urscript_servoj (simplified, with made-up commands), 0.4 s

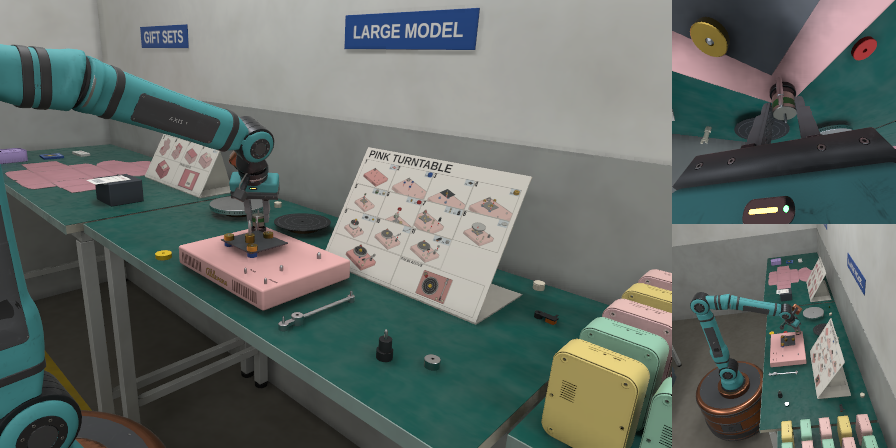R joints -46 -8 117 20 54 -53, 413 448 90, 1 41 -91, -100 2 0, 31. Base. Camera 579 -756 460, 2 95 -30, 100 -1 3
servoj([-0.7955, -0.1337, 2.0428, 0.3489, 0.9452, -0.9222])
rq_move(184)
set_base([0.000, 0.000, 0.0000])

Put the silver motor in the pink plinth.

servoj([-0.7967, -0.1296, 2.0569, 0.3533, 0.9276, -0.9287])
rq_move(255)
